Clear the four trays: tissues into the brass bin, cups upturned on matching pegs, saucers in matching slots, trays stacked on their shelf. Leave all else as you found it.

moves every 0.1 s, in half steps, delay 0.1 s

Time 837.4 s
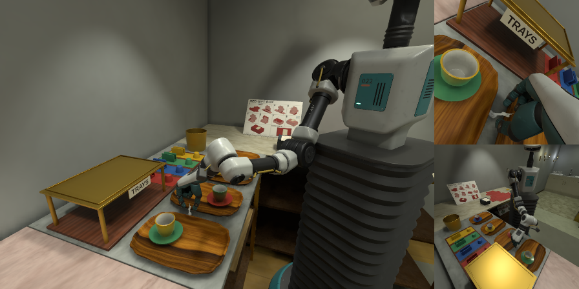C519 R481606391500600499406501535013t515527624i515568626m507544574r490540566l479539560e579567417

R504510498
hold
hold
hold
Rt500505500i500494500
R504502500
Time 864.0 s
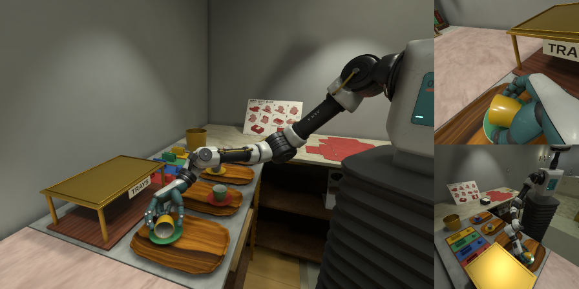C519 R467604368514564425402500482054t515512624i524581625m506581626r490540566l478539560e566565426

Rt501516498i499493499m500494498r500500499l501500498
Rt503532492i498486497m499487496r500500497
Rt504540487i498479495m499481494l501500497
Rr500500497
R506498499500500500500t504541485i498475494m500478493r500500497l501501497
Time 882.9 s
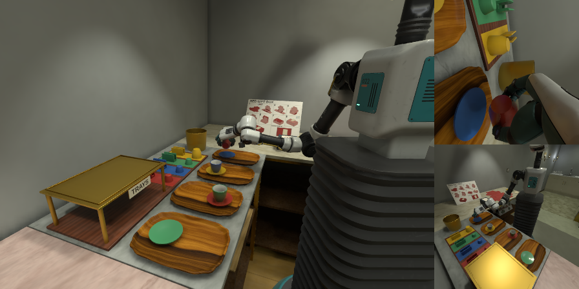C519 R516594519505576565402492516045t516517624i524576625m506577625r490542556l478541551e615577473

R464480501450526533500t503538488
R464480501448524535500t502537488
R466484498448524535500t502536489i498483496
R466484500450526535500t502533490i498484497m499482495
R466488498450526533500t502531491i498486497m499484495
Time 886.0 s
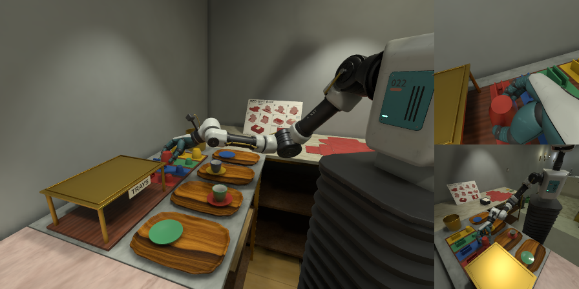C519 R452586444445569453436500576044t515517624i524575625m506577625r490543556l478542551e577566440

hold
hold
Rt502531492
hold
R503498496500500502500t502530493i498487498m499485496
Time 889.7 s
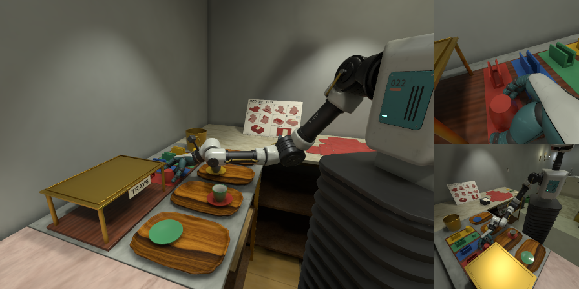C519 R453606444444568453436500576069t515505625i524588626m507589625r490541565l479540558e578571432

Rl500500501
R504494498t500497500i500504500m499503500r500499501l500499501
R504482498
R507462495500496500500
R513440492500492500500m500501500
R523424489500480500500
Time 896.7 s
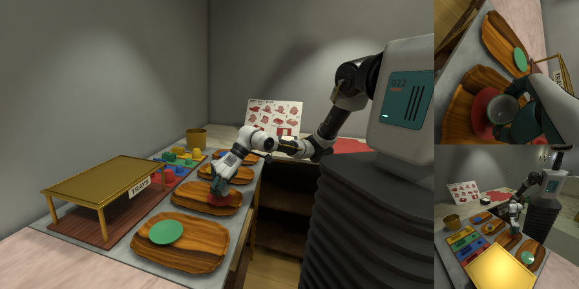C519 R507602410467592522443499418043t515516624i524574625m506574625r490543556l478541551e609571442

R507522493529500537500t502526494i499488497m500487496
R505520493519500526500t502525495i499488498m500488497
R505514493512500515500t501524495i498489498m500489497
Rt501523495
Rt501522496i498490498
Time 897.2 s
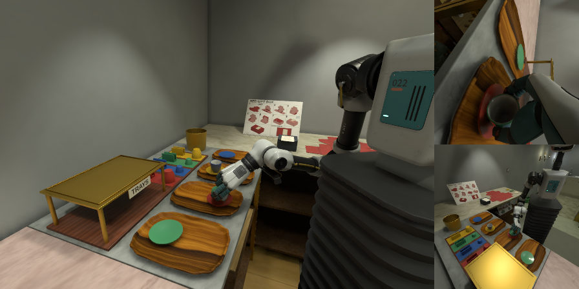C519 R507605410446576537443500418043t515515624i524574625m506574625r490543556l478541551e624579421

hold
Rt501524495i499489498
R501502496t501519497i499492499m500491498
Rt500506499i500497499m500497499
Rt500499500i500501500m500501500
Rt500497500i500503500m500503500
Rt500496500i499505500m500505500
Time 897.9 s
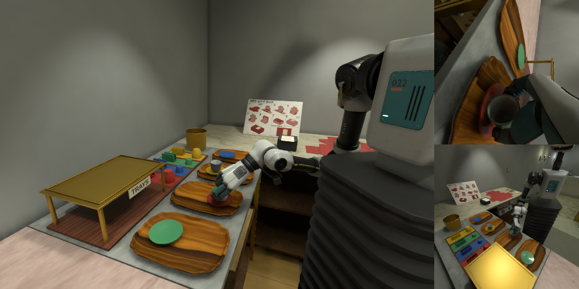C519 R507605410446576537443500418047t515513624i524575625m506575626r490543556l478541551e624580420

Rt500488500i499514500m500514500r500498504l500500503
Rt500492500i500511500m500512500r500499504l500499503
Rt500496500i500507500m500507500r500498507l501498506
Rt500501500l500499503
Rr500501503l500500503
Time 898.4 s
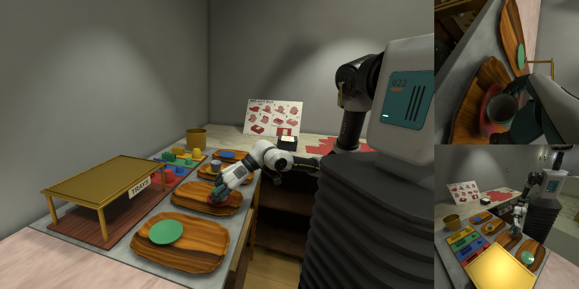C519 R507605410446576537443500418069t515504624i524588626m506589626r490541562l479540556e624580420

R503504494r500500502l500500502
Rr500500502
hold
R501500494l501500501
hold
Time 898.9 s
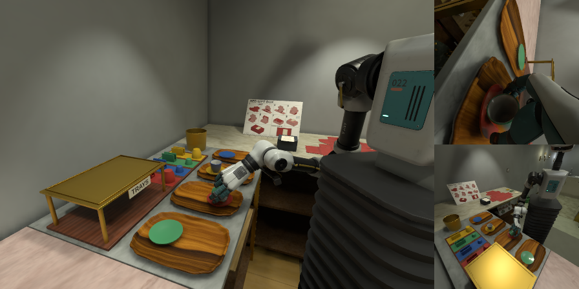C519 R507605410446576537443500418069t515505624i524589626m506589626r490541565l478540558e624580420

hold
R501500496495500495500
R500498496488500485500l500499501
R498496498478500469500
R494494501468500456500
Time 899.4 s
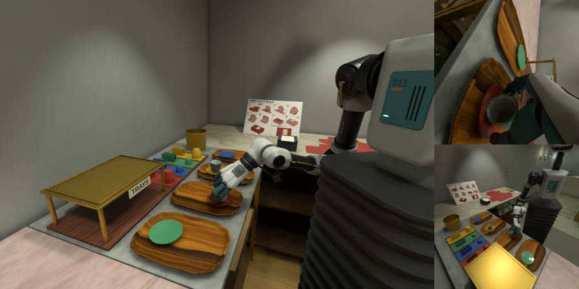C519 R507605410452581533443500418069t515505624i524589626m506589626r490541566l479539560e622579423

R494492501463500446500
R494492503461500444500
R494494503461498442500
R494496503460500440500
R494498501459500443500
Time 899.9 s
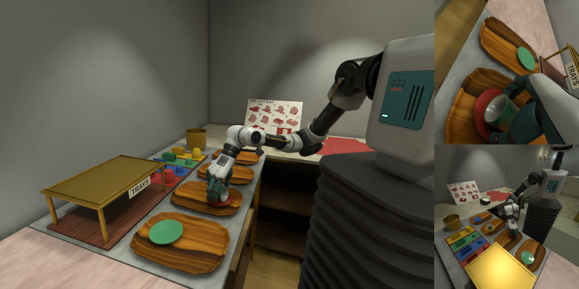C519 R507604410496600504443501418068t515505624i524589626m506589626r490541566l479539560e600567448

R492500501459500443500
R494502501459500443500
R496504500459500445500
R498506500459500447500
R498506498463500448500
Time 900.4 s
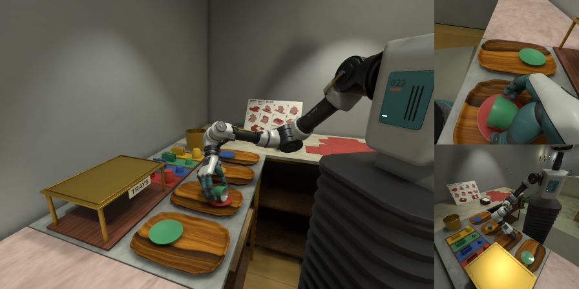C519 R506604411543585470443500418068t515505624i524589626m506589626r490541566l479539560e581563447

R501504496473498461500
R503502496483498474500
R506500497493500489500
R506498497498500496500
hold
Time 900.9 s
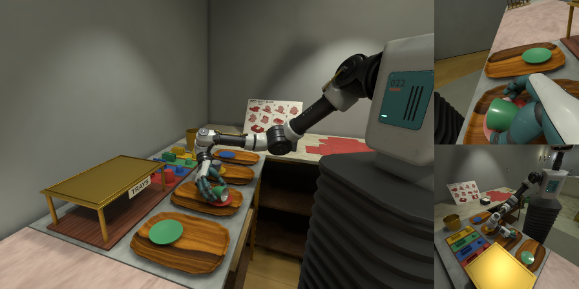C519 R506604410563564456443500418068t515505624i524589626m506589626r490541566l479539560e568562438

hold
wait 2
R504500500
R504500501
hold
hold
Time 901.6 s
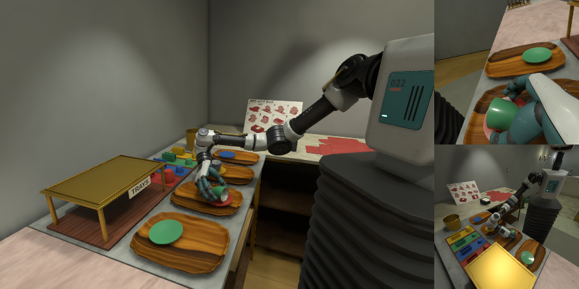C519 R506604410563564457444500417068t515505624i524589626m506589626r490541566l479539560e568562438

R504498500
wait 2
R506500497t500512500i500489500m500488500
R506502497
Rt500511500i500489500m500488500
Rt500503500
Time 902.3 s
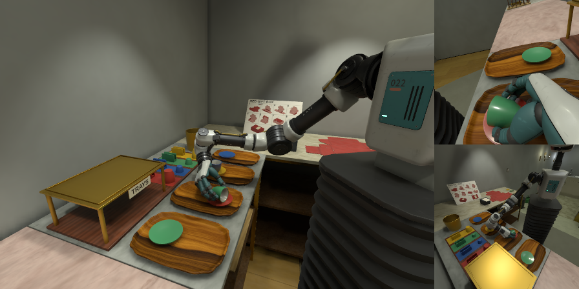C519 R506605410563564457444500417049t515515625i524579626m506578626r490541566l479539560e568562438

Rt500506499m500497498l500500499
Rt502524495i499489498m500490496r500500498l500500498
Rt503539489i498482496m499483494r500500497l501500497
Rt504541487i498480495m499481494r500500497
Rt504542485i498477494m499478493r500500497l501501497
Ri498477494r500500497
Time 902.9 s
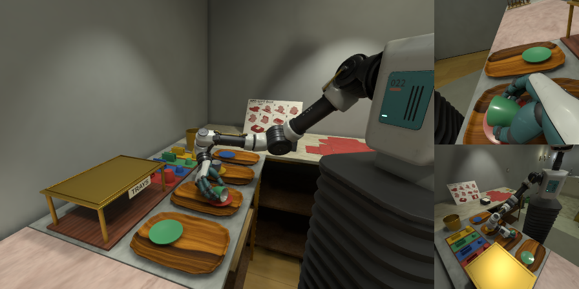C519 R506605410563564457444500417045t515517624i524577626m506575625r490541563l479539557e568562438

Rt504540487i498478495m500480494r500500497l500500498
R504494498t504534490i498481496m500483495r500500497l500500498
R504484498t503529493i498484497m500486496l500500498
R502468500502502502500t503523495i498488498m499488497r500501497l500501498
R500452502503500506500t502518497i498490499m499490498l500501498
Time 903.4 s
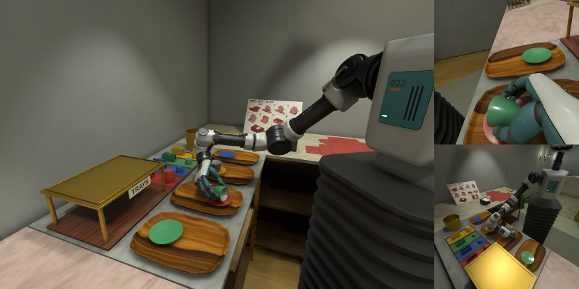C519 R506604410563564457444500417045t514516624i524577625m507575625r490540559l479539553e568562439

R491446511508498515500t502516497i499491499m500492498
R478452521516496530500r499501499l500501499
R465462529524496545500t502523495i499488498m500489497
R458470534529494555500t503531492i498484496m499485495r499502499l500501500
R456474538532494559500t504536490i498481496m499483494
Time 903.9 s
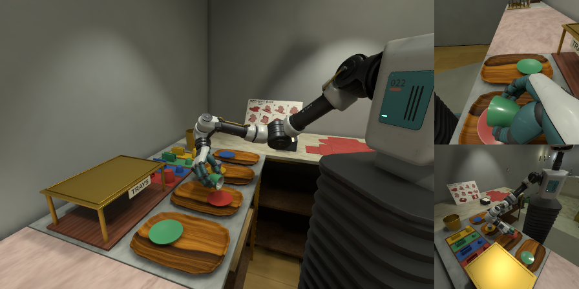C519 R501593415550579465446497416045t515516624i524577626m507575626r490542556l478541551e569558445

R457478540532492559500t504537489i498481496m499483494r500501500
R457480540532492561500t504538489m500483495
R456484538532492561500t504536490
R458486537532494561500t503533491i498482496m500485495
R459490539532494561500t503530493i498484497m500486496
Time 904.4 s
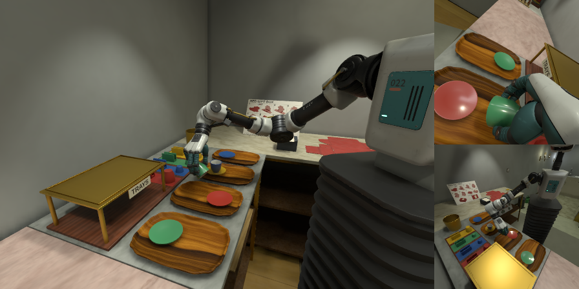C519 R487588426504600492454494411044t515516624i524576625m506575625r490543556l478542551e574554453

R457494540532492561500t503527494i498486498m500488497
R457496540532492559500t502525495i498487498m500489497
R456498538530492559500t502523495i499488498
R460498535529494557500t502522496m500490497
R468500530524494547500
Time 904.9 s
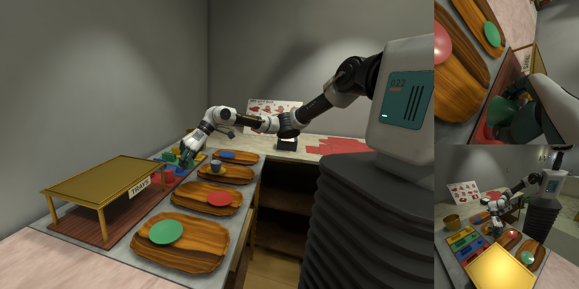C519 R473586437454587516463497407045t515516624i524577626m506575626r490543556l478542551e583552458

R478500521518496534500t502526494i498487497m500488496
R489500511511498521500t502529493i498486497m500487496
Rt503531492i498485497
Rt503534491i498483497m499485496
Rm499485495
